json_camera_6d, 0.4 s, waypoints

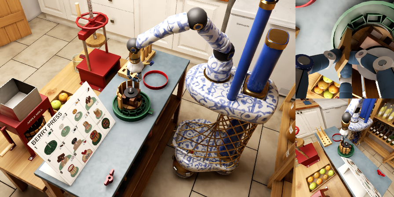R -67 -112 1443, 0 60 80, -38 74 -55, 5, tips 0 -13 147, 7 6 145, -7 6 144. Base. Camera 1164, 1 -67 -74
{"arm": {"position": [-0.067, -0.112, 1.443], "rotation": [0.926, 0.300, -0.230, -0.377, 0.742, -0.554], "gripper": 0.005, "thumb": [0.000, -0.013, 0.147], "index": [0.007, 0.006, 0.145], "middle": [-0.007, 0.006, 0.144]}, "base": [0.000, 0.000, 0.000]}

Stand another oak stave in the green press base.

{"arm": {"position": [-0.067, -0.107, 1.448], "rotation": [0.922, 0.308, -0.235, -0.387, 0.742, -0.548], "gripper": 0.000, "thumb": [0.000, -0.004, 0.142], "index": [0.001, 0.000, 0.141], "middle": [-0.003, 0.001, 0.141]}, "base": [0.000, -0.001, 0.000]}
